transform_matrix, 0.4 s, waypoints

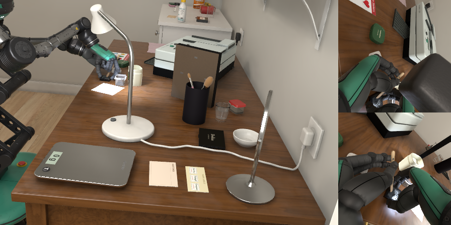R 484 92 15, 0 -4 -100, 100 -4 0, 37, tips 15 20 124, 24 72 125, 6 72 125, -10 43 56, -22 42 51. L 508 149 70, 87 -49 -5, -39 -74 55, 0, tips 15 -42 124, 24 -55 126, 6 -53 125, -11 -43 56, -22 -42 51. Base. Camera 737 -1382 529, 1 91 -41, 100 3 9
right matrix: 0.043 0.999 0.001 0.484 0.998 -0.043 -0.041 0.092 -0.041 0.003 -0.999 0.015; gripper: 0.037; thumb: 0.015 0.020 0.124; index: 0.024 0.072 0.125; middle: 0.006 0.072 0.125; ring: -0.010 0.043 0.056; little: -0.022 0.042 0.051
left matrix: 0.302 -0.386 0.872 0.508 0.458 -0.743 -0.488 0.149 0.836 0.547 -0.048 0.070; gripper: 0.000; thumb: 0.015 -0.042 0.124; index: 0.024 -0.055 0.126; middle: 0.006 -0.053 0.125; ring: -0.011 -0.043 0.056; little: -0.022 -0.042 0.051
base: 0.000 0.000 0.000

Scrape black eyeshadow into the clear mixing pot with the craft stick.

right matrix: 0.043 0.999 -0.003 0.484 0.998 -0.043 -0.043 0.092 -0.043 -0.001 -0.999 0.014; gripper: 0.022; thumb: 0.017 0.041 0.119; index: 0.023 0.062 0.123; middle: 0.006 0.062 0.123; ring: -0.011 0.042 0.056; little: -0.022 0.042 0.050
left matrix: 0.302 -0.386 0.872 0.508 0.457 -0.744 -0.488 0.149 0.837 0.545 -0.048 0.070; thumb: 0.013 -0.060 0.117; index: 0.021 -0.044 0.121; middle: 0.006 -0.047 0.122
